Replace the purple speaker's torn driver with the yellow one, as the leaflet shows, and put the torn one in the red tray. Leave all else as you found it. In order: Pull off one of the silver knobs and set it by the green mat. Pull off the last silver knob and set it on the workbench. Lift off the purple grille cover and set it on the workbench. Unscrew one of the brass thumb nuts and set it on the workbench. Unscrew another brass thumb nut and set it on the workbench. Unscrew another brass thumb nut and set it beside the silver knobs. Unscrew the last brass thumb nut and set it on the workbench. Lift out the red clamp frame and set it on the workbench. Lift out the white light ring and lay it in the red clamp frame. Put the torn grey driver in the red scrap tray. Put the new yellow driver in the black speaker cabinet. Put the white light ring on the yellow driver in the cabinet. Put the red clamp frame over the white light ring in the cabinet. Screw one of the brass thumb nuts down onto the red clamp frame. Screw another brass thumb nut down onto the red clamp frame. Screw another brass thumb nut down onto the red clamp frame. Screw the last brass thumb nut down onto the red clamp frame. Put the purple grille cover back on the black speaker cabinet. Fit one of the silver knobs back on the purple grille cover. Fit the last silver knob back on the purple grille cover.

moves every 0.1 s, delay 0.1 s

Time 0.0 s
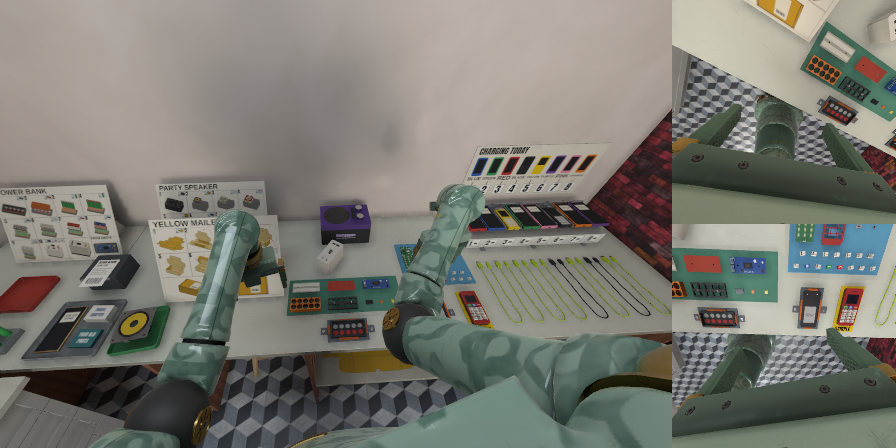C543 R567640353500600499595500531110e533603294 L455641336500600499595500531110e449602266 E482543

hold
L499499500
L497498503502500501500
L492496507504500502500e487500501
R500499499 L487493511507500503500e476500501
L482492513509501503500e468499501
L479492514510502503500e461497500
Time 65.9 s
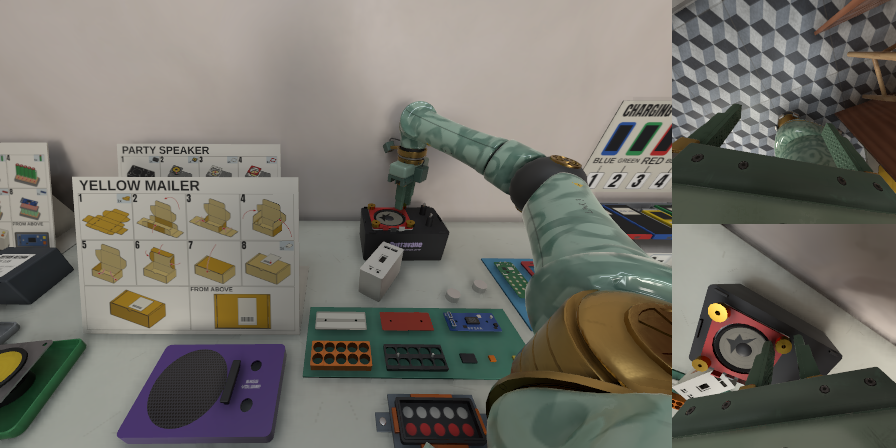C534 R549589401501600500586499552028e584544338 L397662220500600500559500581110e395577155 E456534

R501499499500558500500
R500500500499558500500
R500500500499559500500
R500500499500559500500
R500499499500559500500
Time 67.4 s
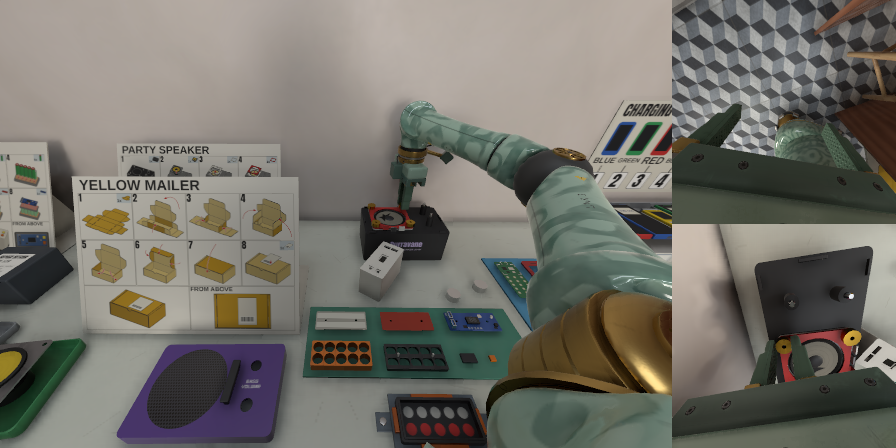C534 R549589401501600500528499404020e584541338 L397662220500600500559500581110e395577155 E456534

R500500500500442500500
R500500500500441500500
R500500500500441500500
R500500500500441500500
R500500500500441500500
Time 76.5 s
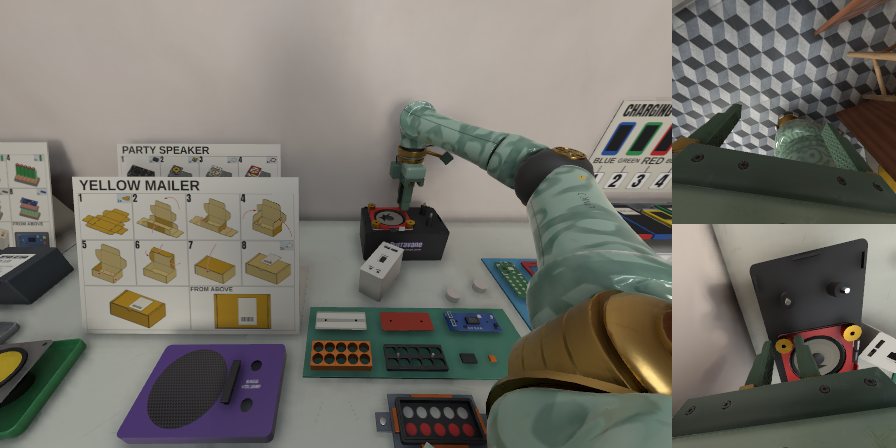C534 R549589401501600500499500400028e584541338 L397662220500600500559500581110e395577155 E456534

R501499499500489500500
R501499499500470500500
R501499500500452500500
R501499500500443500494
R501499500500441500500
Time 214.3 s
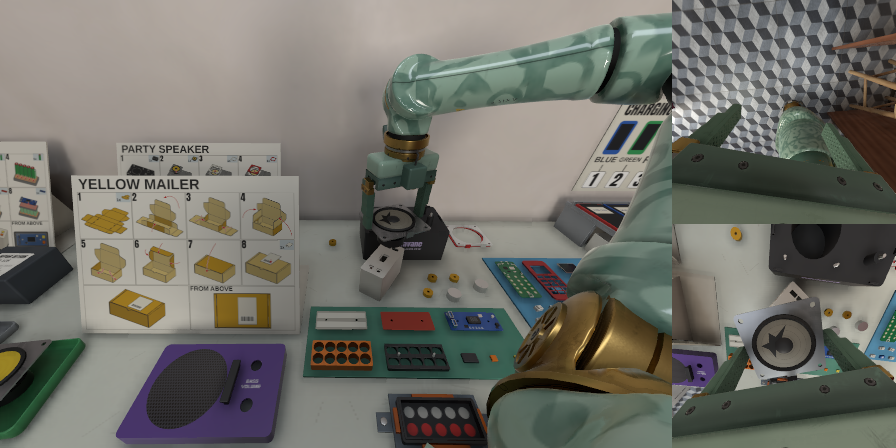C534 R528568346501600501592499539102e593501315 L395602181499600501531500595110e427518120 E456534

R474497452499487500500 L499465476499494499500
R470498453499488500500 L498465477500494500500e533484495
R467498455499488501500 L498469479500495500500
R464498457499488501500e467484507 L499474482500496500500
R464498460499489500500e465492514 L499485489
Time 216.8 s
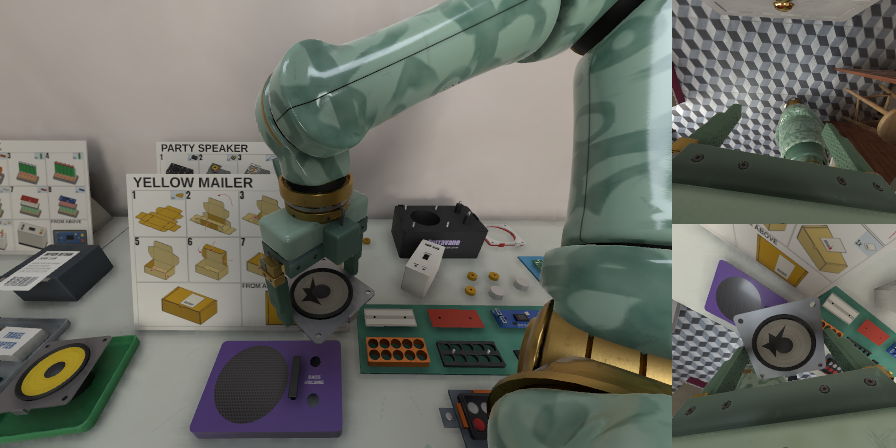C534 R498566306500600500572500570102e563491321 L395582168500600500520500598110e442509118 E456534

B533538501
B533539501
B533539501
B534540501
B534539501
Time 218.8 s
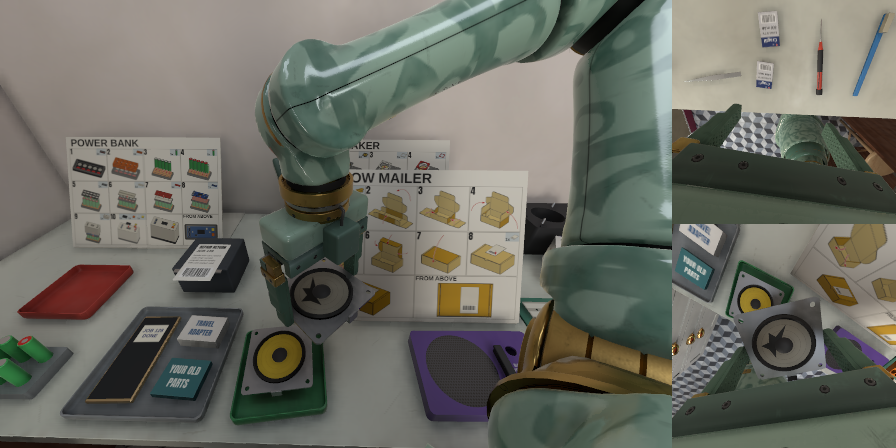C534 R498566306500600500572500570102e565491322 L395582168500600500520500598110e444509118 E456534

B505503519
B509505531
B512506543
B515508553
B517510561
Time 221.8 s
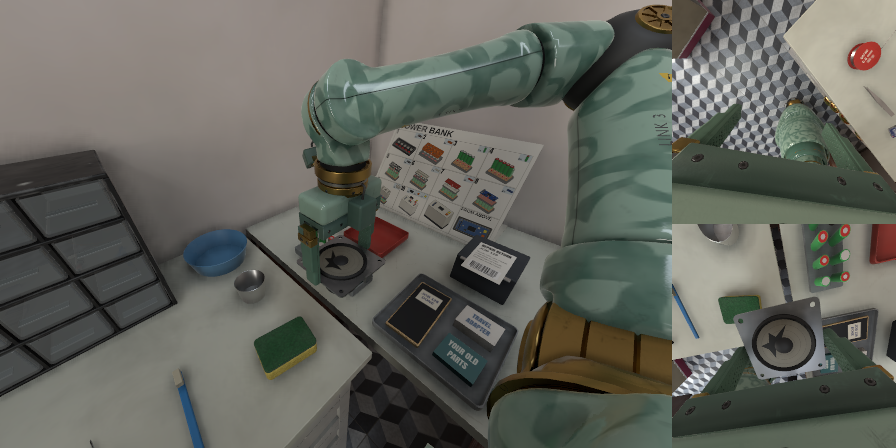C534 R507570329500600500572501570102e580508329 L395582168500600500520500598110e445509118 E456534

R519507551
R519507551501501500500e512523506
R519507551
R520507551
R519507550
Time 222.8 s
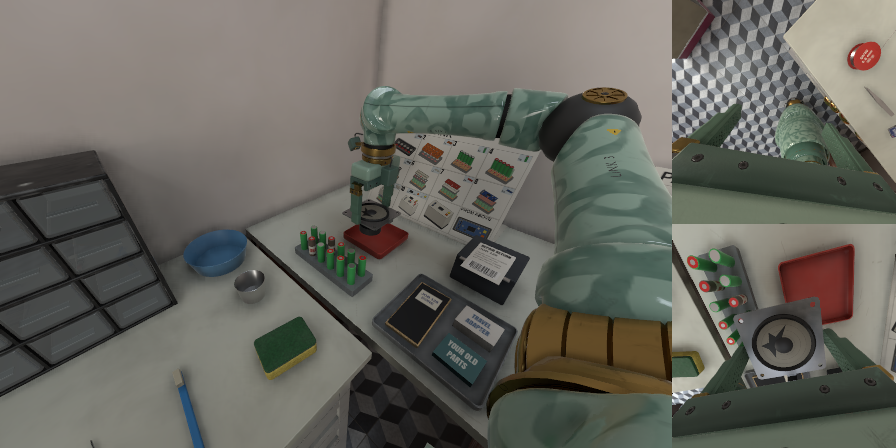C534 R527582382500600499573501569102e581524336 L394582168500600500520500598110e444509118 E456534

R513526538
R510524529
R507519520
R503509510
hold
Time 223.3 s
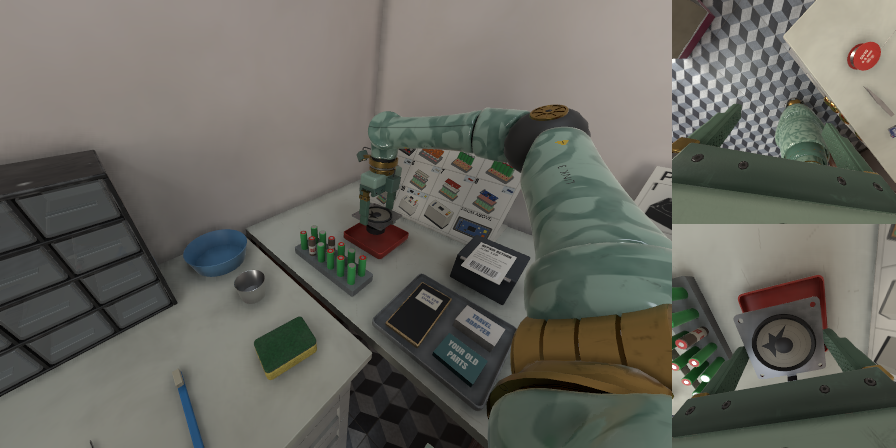C534 R533595397500600500573500569102e575528340 L395582168499600500520500598110e444509118 E456534

hold
R500498499
R501500500
R501507500
R502514499
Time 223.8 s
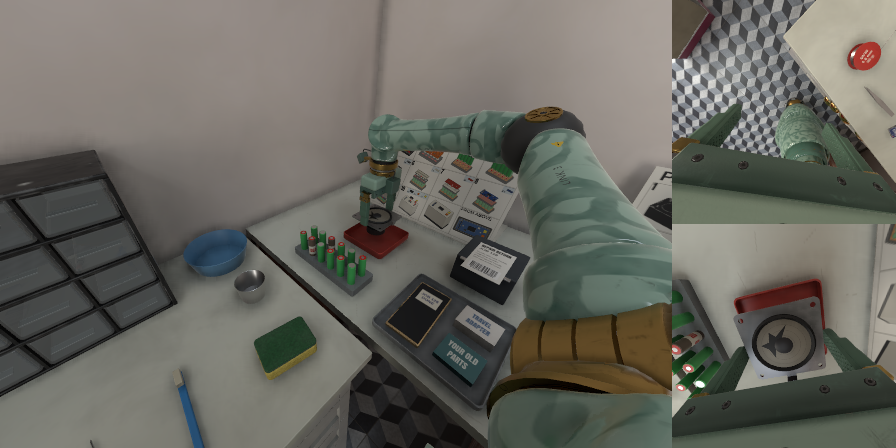C534 R533596398500600500573500569102e575528340 L394582168500600500520500598110e444509118 E456534

R502514499
R501510499
R500506499
R500504499
hold
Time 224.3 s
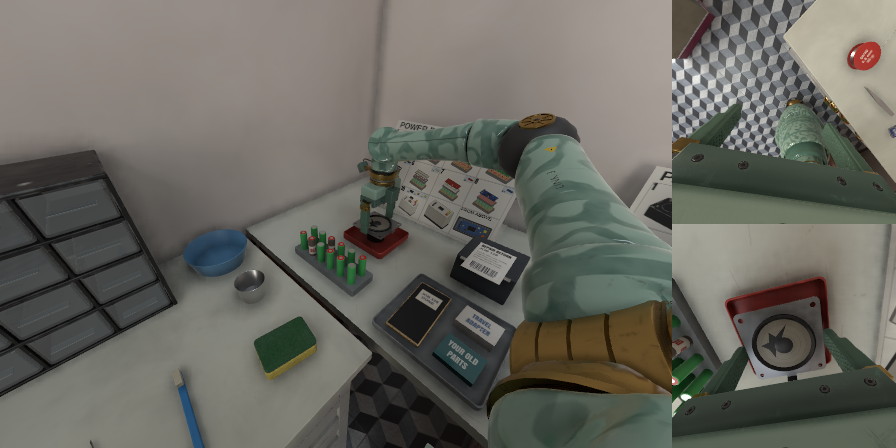C534 R533602397500600500573500569102e575530340 L394582168500600500520500598110e444509118 E456534

hold
hold
R500499500
hold
hold
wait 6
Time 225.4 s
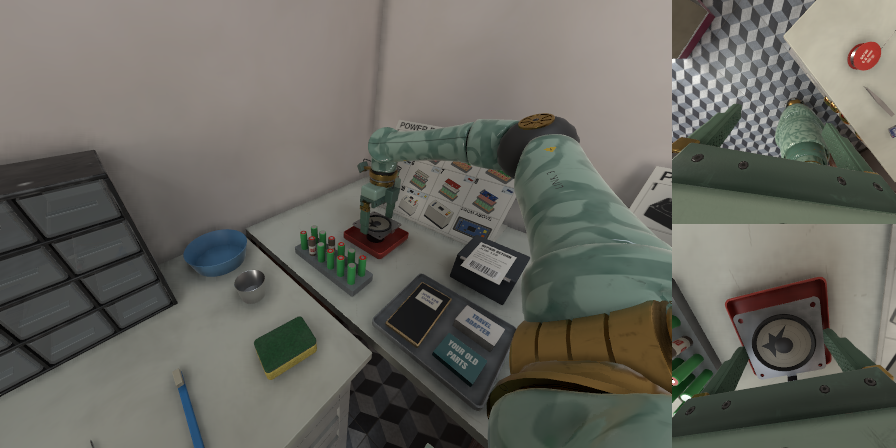C534 R533602397500600500573500569102e574530340 L394582168500600500520500598110e444509118 E456534

R500499500500500500510
hold
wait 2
R501497499
R500491499
R500482499500502500500
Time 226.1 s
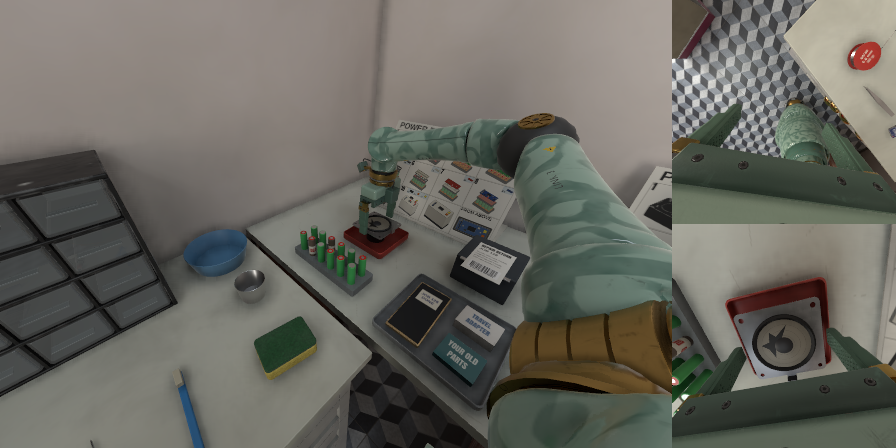C534 R533601397500600500573500569110e575529340 L395582168500600500520500598110e444509118 E456534

R500473499500507500500
R495468497500515500500
R485467492499525500500
R474474487499533500500
R465484483500538500500
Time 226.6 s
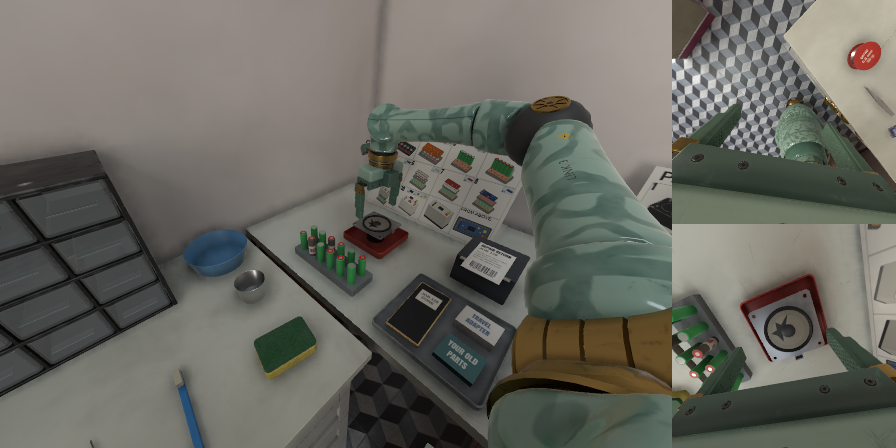C534 R529587395500600500589500546110e572521339 L394582168499600500520500598110e444509118 E456534

R461492481500540500500
R460495481499541501500e474482499
R460495481499542501500e474485499
R460495480499542501500e476492501
R463495481500538500500e480498502
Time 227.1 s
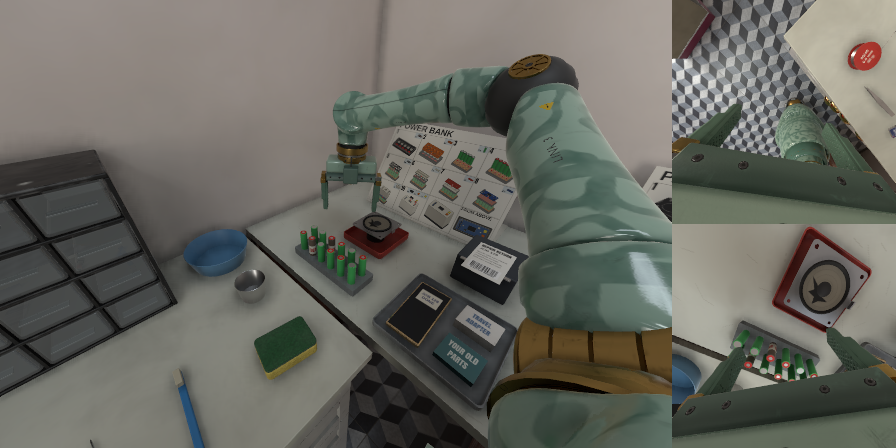C534 R508583386500600500596500474110e559512338 L394582168499600500520500598110e444509118 E456534

R469496485500532500500e485502502
R478497490500522501500e489502502
R490498495500510501500
hold
hold
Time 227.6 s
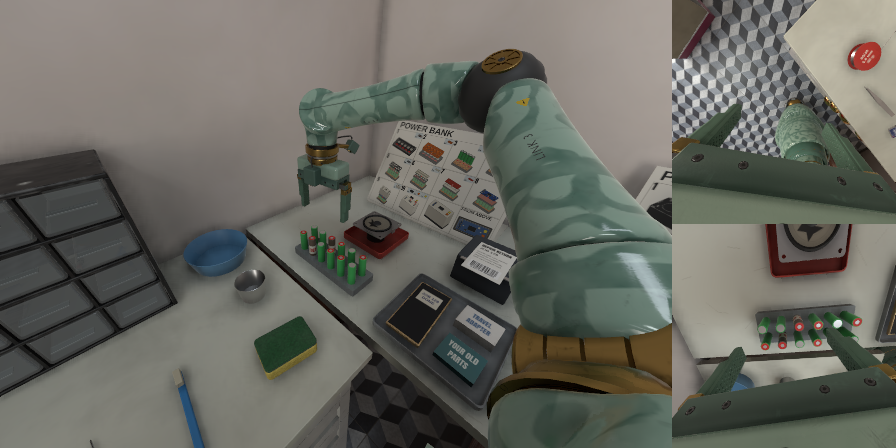C534 R496581380500600500578500438110e554512339 L395582168500600500520500598110e445509118 E456534

R501500500
hold
hold
B496500500
B489500500
B481500500
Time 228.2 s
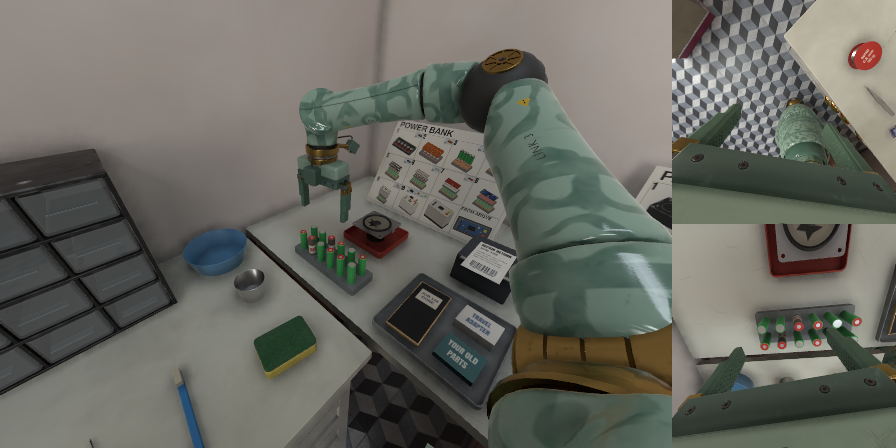C534 R497581380500600500578500438110e555512338 L395582168500600500520500598110e445509117 E456534

B472500500
B465500500
B458500500
B451499500
B444499500
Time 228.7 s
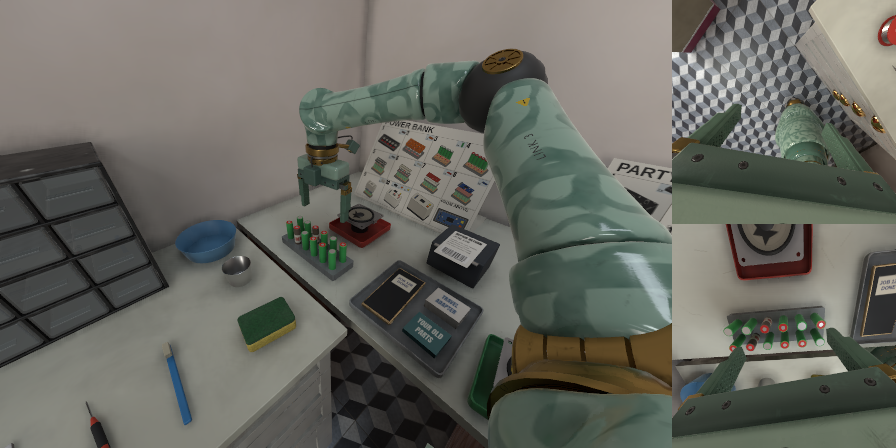C534 R496581380500600500578500438110e554512339 L395582168500600500520500598110e445509118 E456534

B439500500
B435500499
B432500499
B429499500
B427499500
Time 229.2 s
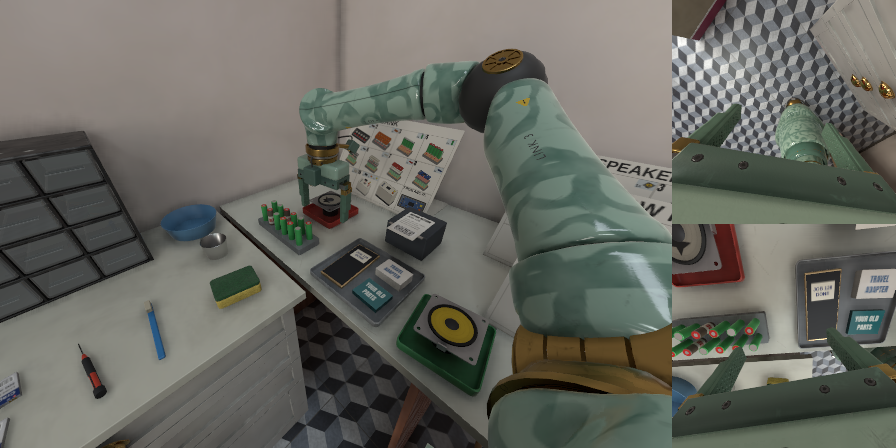C534 R496581380500600500578500438110e554512339 L395582168500600500520500598110e445509118 E456534

B426500500
B426500500
B427499500
B430499500
B434500500
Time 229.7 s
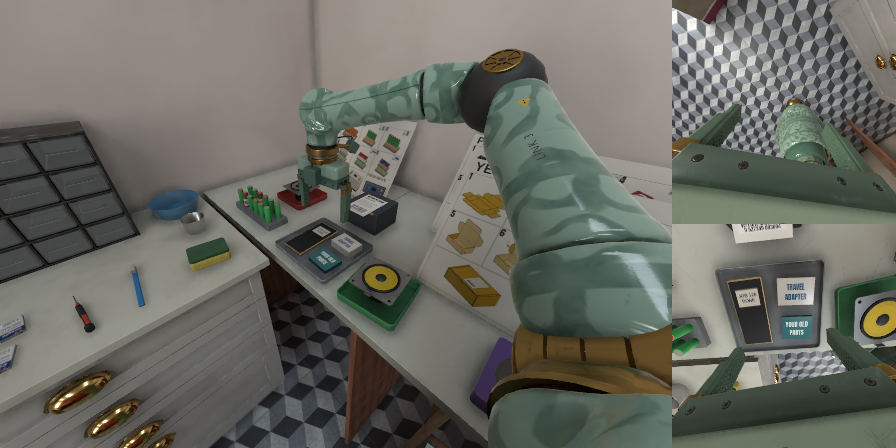C534 R496581381500600500578501438110e554512339 L394581168499600500520500598110e444509118 E456534

B437500500
B441500499
B447500499
B453500500
B460499500
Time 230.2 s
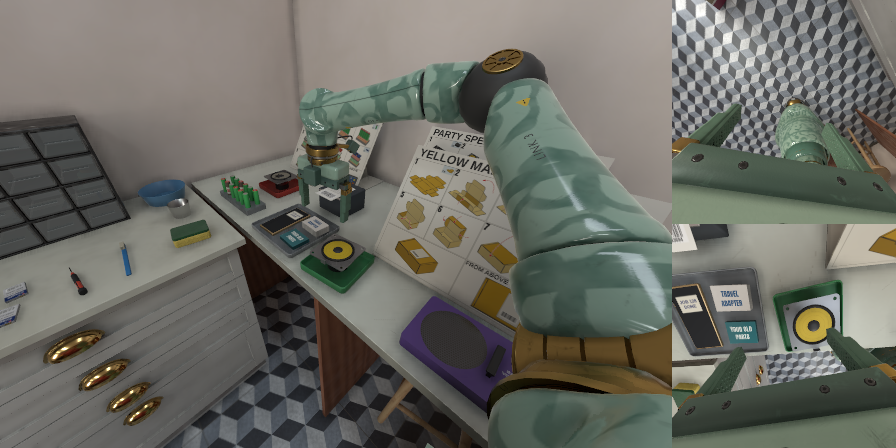C534 R496581381500600500578501438110e554512339 L394582168499600500520500598110e444509118 E456534

B467499500
B475500500
B484500500
B492500500
hold
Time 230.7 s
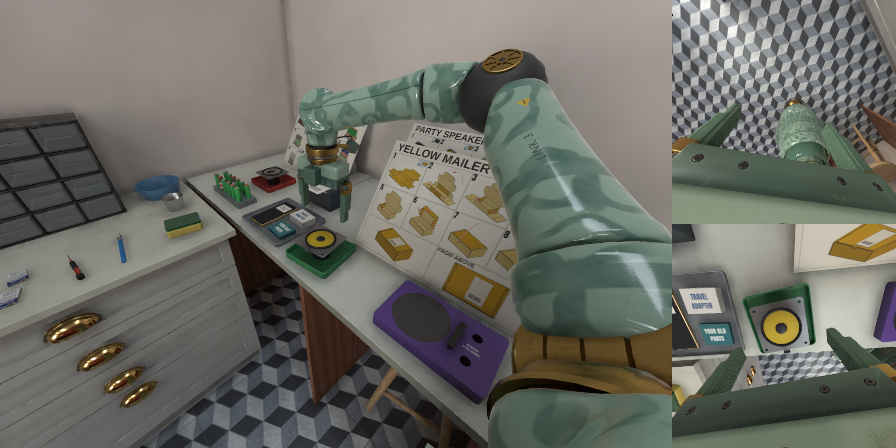C534 R496581381500600500578500438110e554512339 L395582168499600500520500598110e444509118 E456534

hold
hold
hold
R499510499e500508504
R496520500e499515507
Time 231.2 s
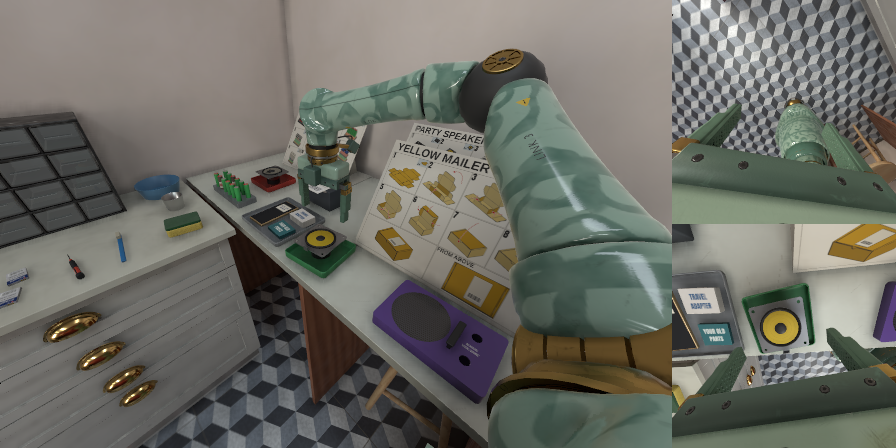C534 R496582381500600500578500438110e554513340 L395582168499600500520500598110e444509118 E456534

R495527500500501500500e497516507
R495528499e495514506
R496525498
R497518499
R499509500
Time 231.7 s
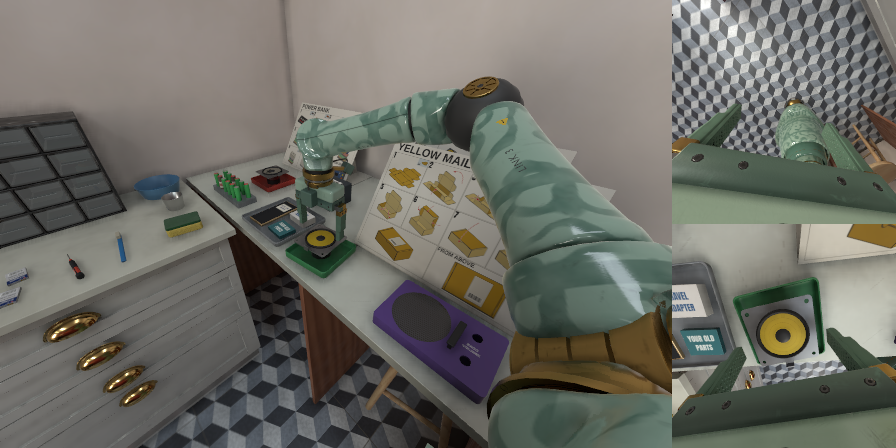C534 R494595380500600500578500437110e552519342 L395581168500600500520500598110e445509118 E456534

R500503500
hold
hold
R500505500
R500511500499501500500
R500514500
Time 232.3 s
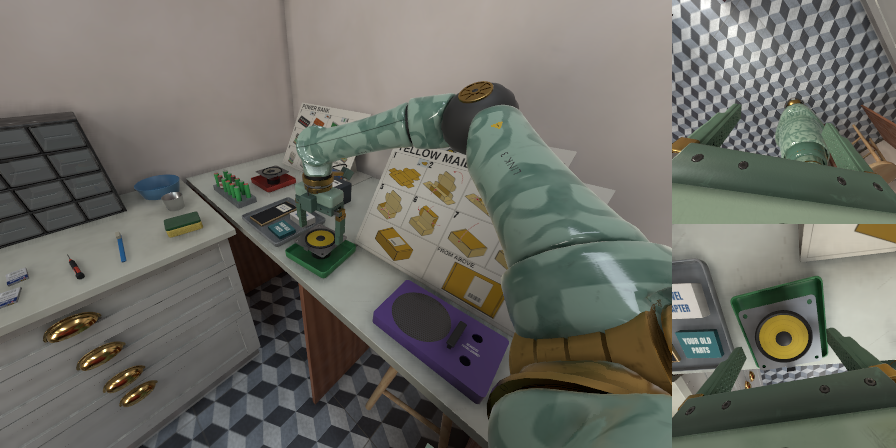C534 R494599380500600500578500437110e551521343 L395582168500600500520500598110e445509118 E456534

R500512500
hold
hold
hold
R501500500500500500491
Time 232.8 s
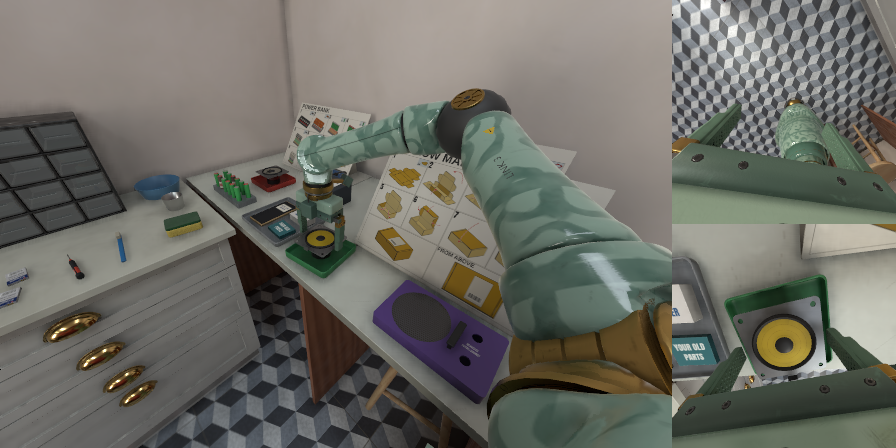C534 R494602380500600500577500437110e550522343 L395581168500600500520500598110e445509118 E456534

hold
hold
hold
R500500500500500500490
R500500500500500500490
R500500499500500500490
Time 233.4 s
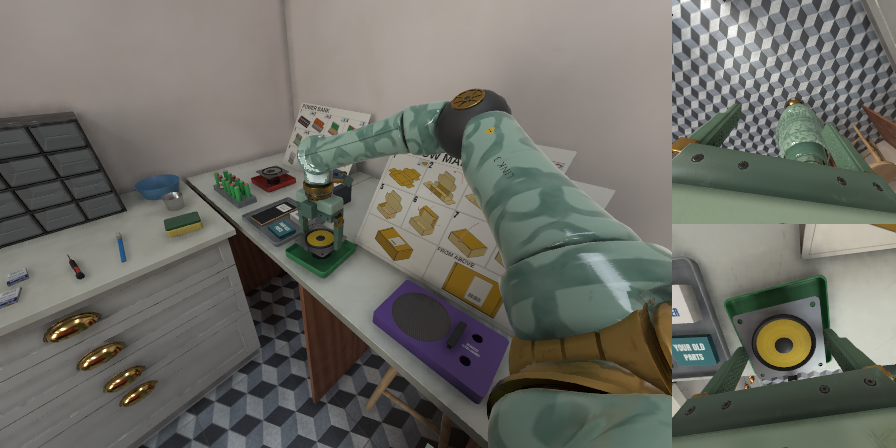C534 R494602380500600500577500436102e550522343 L395582168500600500520500598110e445509118 E456534

hold
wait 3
R500493500
R500485500
R500479500501500501500
R501475499
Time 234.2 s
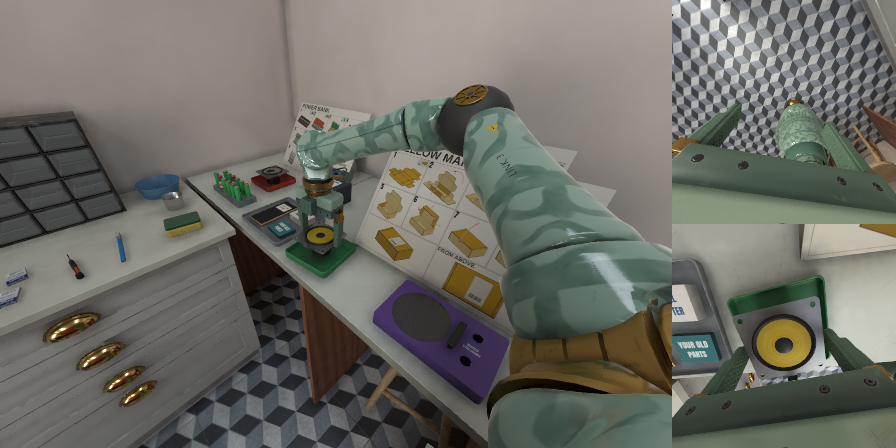C534 R494597380500600500577500437102e551520342 L395581168500600500520500598110e445509118 E456534

R501469498500499500500
R501464495500498500500
R502465483500494500500
R503470469500489500500e519486492
R504479459500485499500e521490493
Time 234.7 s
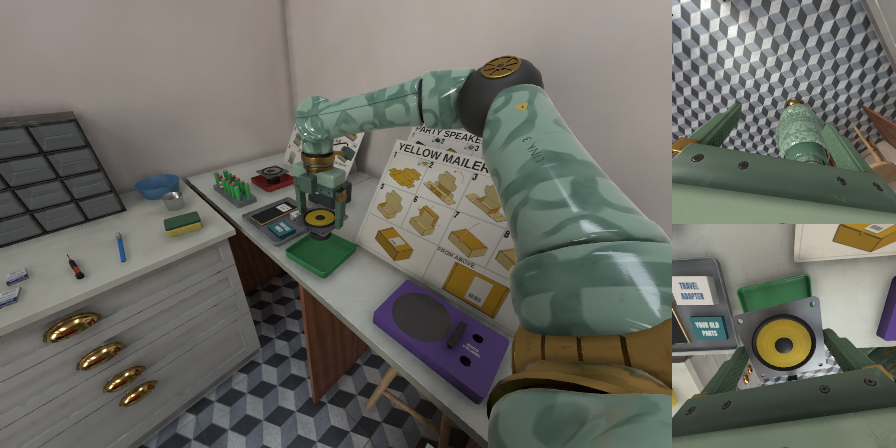C534 R494581374499600500583501444102e557512339 L395582168500600500520500598110e445509118 E456534

R504485454500483499500
R504489452500482500500
R504489451499482500500
R504489451499482500500
R504489452499482499500e510496495
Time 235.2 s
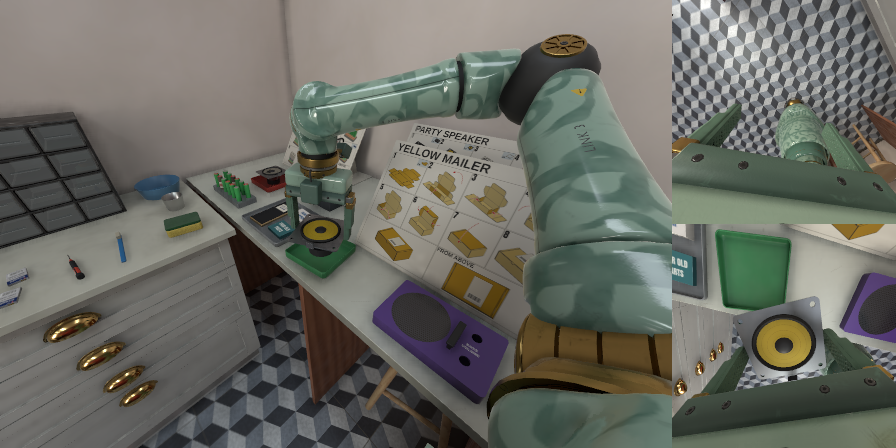C534 R496575349499600500596501472102e566508335 L395582168500600500520500598110e444509118 E456534

R504489451499481499500e508496495
R504489451499481500500
R504489452500482500500
R504489452500482500500
R504489452499482500500
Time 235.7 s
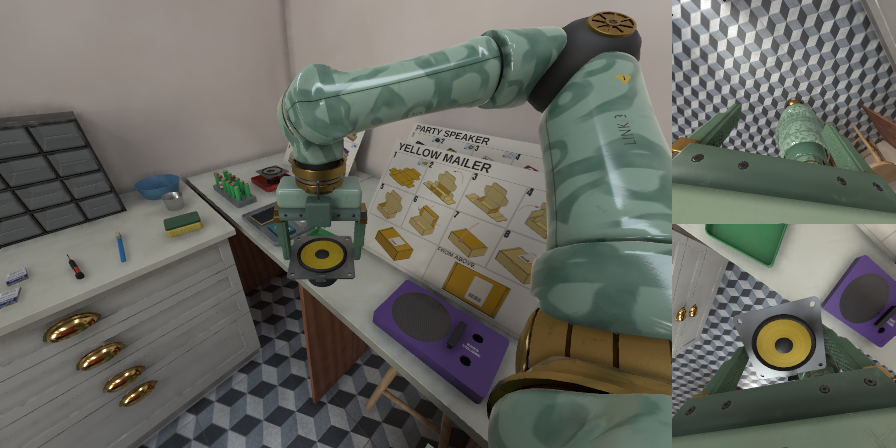C534 R497570324500600501600500505102e569503331 L395581168499600500520500598110e445509118 E456534

R504490454499483500500e496489494
R504491460500486499500e494490495
R503493468500488499500
R501496482499493500500
hold
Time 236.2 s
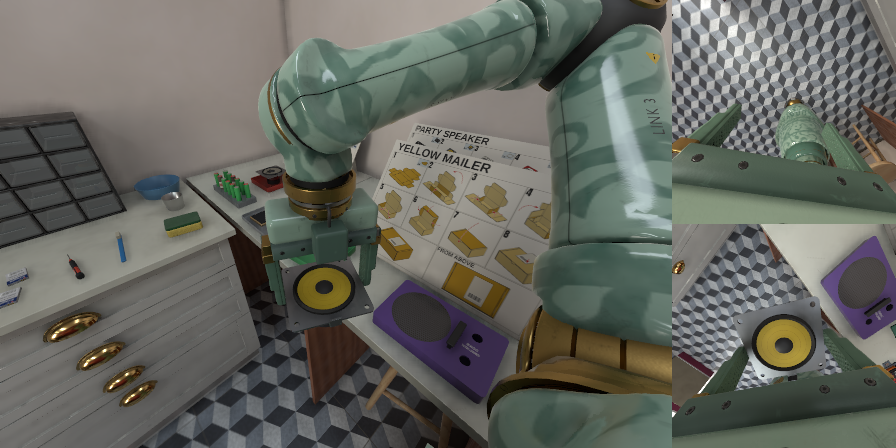C534 R499566307500600501596500528102e566498328 L395582168500600500520500598110e445509118 E456534

hold
hold
hold
B499499494
B499498484
B499497473
